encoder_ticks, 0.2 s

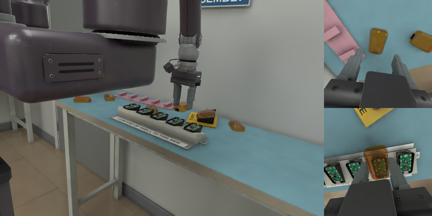R joints -16 36 38 81 0 25 16, 449 -76 98, 0 0 -100, 0 -100 0, 44. L joints 26 56 20 65 0 38 -146, 503 409 90, 0 0 -100, -87 49 0, 65. Torso joints 789. Base. Camera -181 -448 302, 77 57 -30, 61 -79 8
1864,2453,2481,2967,2049,2337,2230,44,2349,2688,2274,2789,2048,2485,387,65,789,0,0,2048

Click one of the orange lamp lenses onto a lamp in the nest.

1861,2445,2489,2978,2049,2327,2233,41,2349,2688,2274,2790,2048,2485,387,65,789,0,0,2048
